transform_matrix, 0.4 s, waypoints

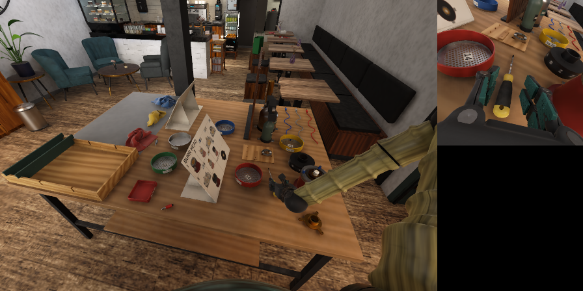R 620 -477 65, 79 -23 -57, -27 -96 0, 52. Base. Head -16 40. Camera 132 -24 818, 74 -21 -64, -27 -96 0
matrix: 0.546 -0.275 0.792 0.620 -0.154 -0.962 -0.228 -0.477 0.824 0.003 -0.567 0.065; gripper: 0.052
base: 0.000 0.000 0.000
head: -0.278 0.698

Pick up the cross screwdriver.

matrix: 0.547 -0.273 0.792 0.620 -0.153 -0.962 -0.226 -0.477 0.823 0.002 -0.568 0.034; gripper: 0.051
head: -0.277 0.697
